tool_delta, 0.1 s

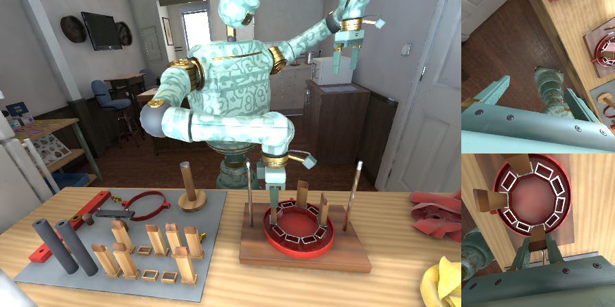R 88 396 456, 0 100 1, -14 1 -99, 29. L 416 116 827, 0 100 0, -81 0 -59, 110. Base. Camera 543, -4 47 88, 100 9 0

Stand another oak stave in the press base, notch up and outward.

R500500509500500500471 L500500500 B500500500
